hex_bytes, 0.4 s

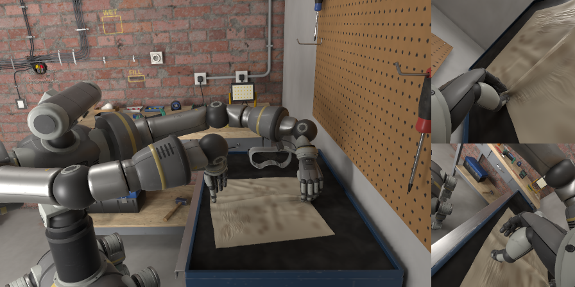R -29 453 781, 5 100 -1, -6 1 100, 39, tips 13 13 104, 18 65 105, 3 66 105, -10 65 102, -23 67 92. L 239 496 813, -1 100 -2, 7 2 100, 0, tips 14 -38 101, 18 -49 105, 3 -46 104, -11 -43 102, -23 -44 92. Camera 508, -2 36 93, 100 5 0

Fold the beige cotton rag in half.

80981B81D7E97FC802824800800800800800800800800800800800800800800800800800800800800800FFF800800800800800800800800800800800800800800800
